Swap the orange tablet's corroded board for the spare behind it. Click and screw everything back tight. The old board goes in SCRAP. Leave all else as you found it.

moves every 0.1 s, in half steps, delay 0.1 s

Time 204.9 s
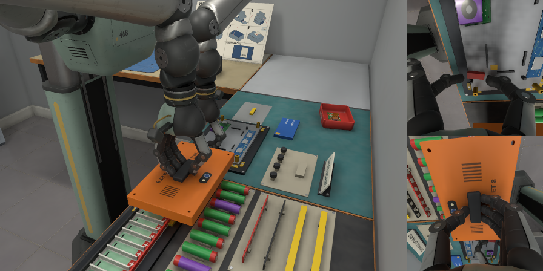C531 R490594382500600500409500542018t500481645i523518647m500517647r477517646e433499343 L499612433495600503580506441037t500528629i523400632m500474630r477399631e538510488

hold
L499500502i500496496
Lt500498500i500497497m500502500
Lt500495500m500505500
hold
Lt500496500m500505500
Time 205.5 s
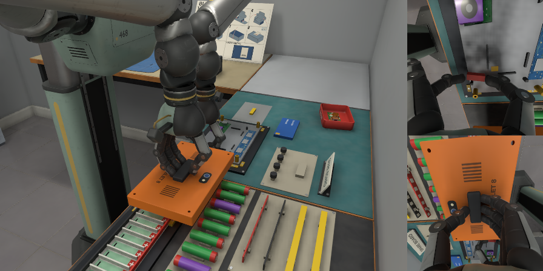C531 R490594382500600500409500542018t500481645i523518647m500517647r477517646e433499343 L498613433496600503580505441031t500526629i523401632m500477630r477399631e537510487

Lt500502500m500501500
Lt500497498i500498498m500508497r500500499
Lt500492495i500501501m500516492r500503502
Lt500487493i500504503m500520488r500506505
Li500506504m500518490r500506504
Lt500486493i500506504m500520489r500504503
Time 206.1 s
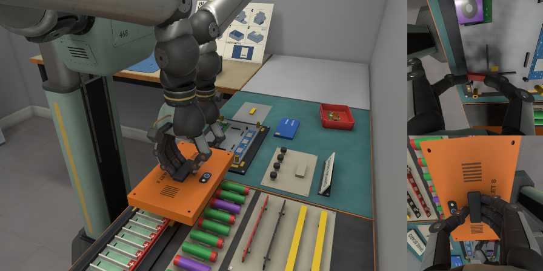C531 R490594382500600500409500542018t500481645i523518647m500517647r477517646e433499343 L498613433496600503580505441026t500524628i523404635m500480629r477406636e537510487

Li500507504r500503502
Li500507504
Lt500486493i500507504m500521489
L501494503i500507504r500499499
L501490503i500507504
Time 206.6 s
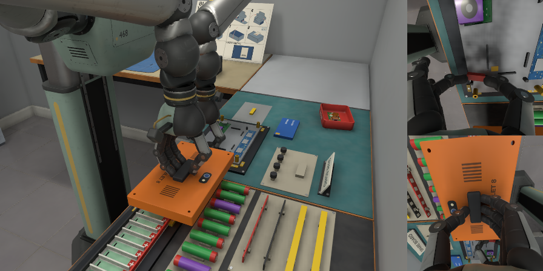C531 R490594382500600500409500542018t500481645i523518647m500517647r477517646e433499343 L498613433496600503580506441026t500524629i523415641m500480630r477413641e537510487

L499488502i500507503
L499488504
L504480515500496500500
L513476531500492500500
L528482558500488500500
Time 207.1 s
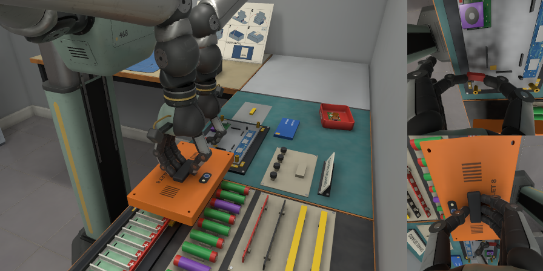C531 R490594382500600500409500542018t500481645i523518647m500517647r477517646e433499343 L499609435495600503582506442026t500524629i523423645m500480630r477416643e538508489

L541492582500484500500
L546498592500482500500
L541502589500482500500
L529512567500486500500e518502566
L516518540500492500500e510506538
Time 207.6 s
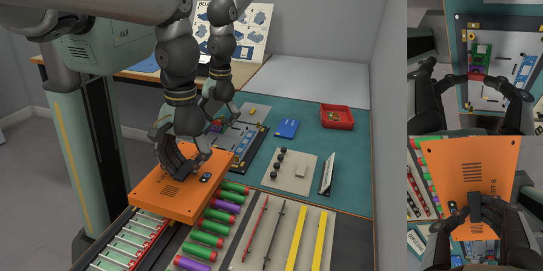C531 R490594382500600500409500542018t500481645i523518647m500517647r477517646e432499343 L510608456495600502589505456026t500524629i523423645m500480630r477416643e547507511

L508512520501496498500
hold
hold
hold
Rt500520491i500489496m500489496 L499500502t500483491i500499500m500525485
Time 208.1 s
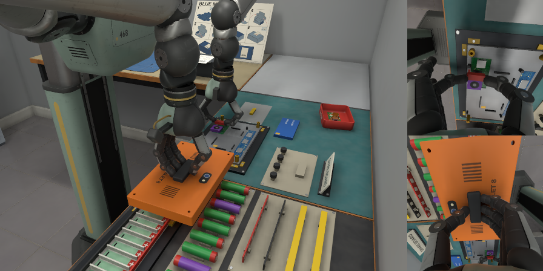C531 R490594382500600500409500542018t500481645i523518647m500517647r477517646e432499343 L512610460496600502591505458026t500524629i523423645m500480630r477416643e548508516

L499504502499498502500t500476485i500498500m500534474r500495497
L500508500t500475484i500499500m500535472
L500510500499498502500t500474483i500501500m500536471
L499510502r500498499
L498510503t500474482m500537471
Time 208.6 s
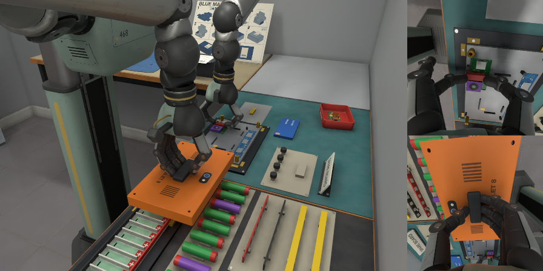C531 R490594382500600500409500542018t500481645i523518647m500517647r477517646e432499343 L512612459494600502591506459025t500523629i523422645m500480630r477411640e548509516

L498510503
L499514502
L499518502
L498522503
L498526503
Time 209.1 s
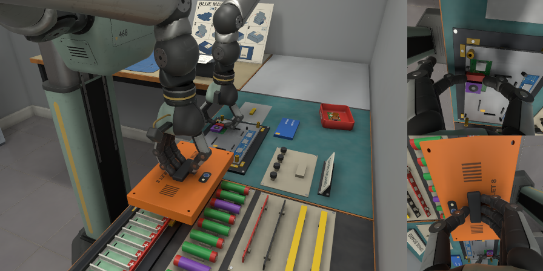C531 R490594382501600500409500542018t500481645i523518647m500517647r477517646e433499343 L512613459495600501591505459026t500522628i523422645m500479629r477411640e548510516

L498530503
L496534502t500475485m500538473
L499498502500500500500
hold
L499502502t500475484m500538471
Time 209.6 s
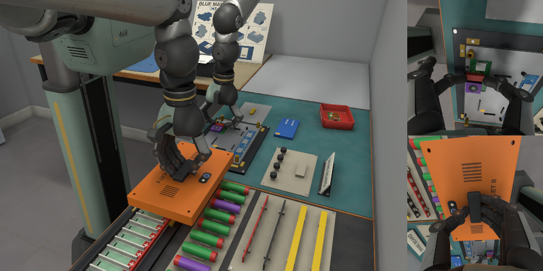C531 R490595382500600500409500542018t500481645i523518647m500517647r477517646e433499343 L513613459495600501591505459026t500522629i523422645m500478630r477411640e549510517

R498496503
hold
hold
L499498502
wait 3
L499500502t500482489m500530481
Lt500494497m500511496
Lt500501500m500501500
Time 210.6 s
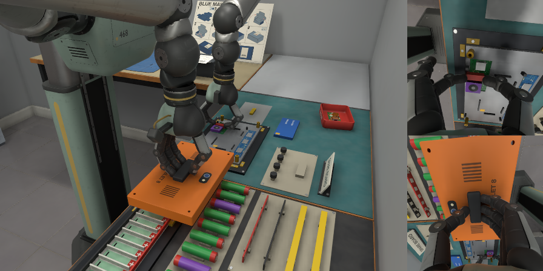C531 R490594382500600500409500542018t500481645i523518647m500517647r477517646e432499343 L512613459495600501591505459026t500522629i523422645m500479631r477411640e549510517

Lm500499500
Lt500501500
Lt500501500m500499500
Lt500504500i500498499m500497500r500499499
Lt500507499i500490495m500495500r500494496
Lt500505500i500483491m500495500r500492494
Li500486492m500498500r500491493
L501494503500502500500i500488491r500492494
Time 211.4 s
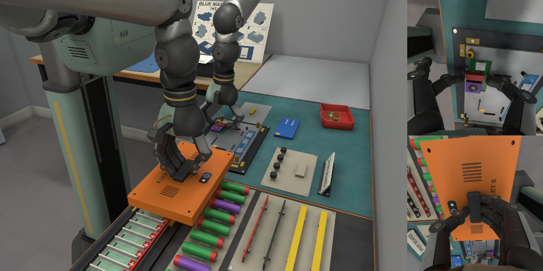C531 R490595382500600500409500542018t500481645i523518647m500517647r477517646e432499343 L512613459495600501591505459038t500528629i523413640m500473631r477407637e549510517

L501480503500508500500i500491493m500501500r500494495
L505464503500520500500t500501500i500492494m500499500r500496497
L531456504498546499500t500504500m500496500
L560458505498568499500t500506503m500493503
L580472507498578499500r500499499
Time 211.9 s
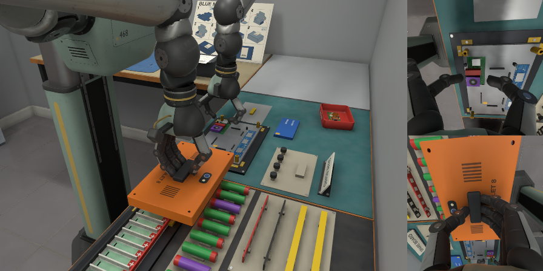C531 R490595382500600500409500542018t500481645i523518647m500517647r477517646e432499343 L516606459495600502582505443041t500530629i523398629m500471631r477399630e548505519

L589486508497584498500e494472523
L591496509497584498500
L592498508497584498500
L592498508497584498500
L590500507497584498500
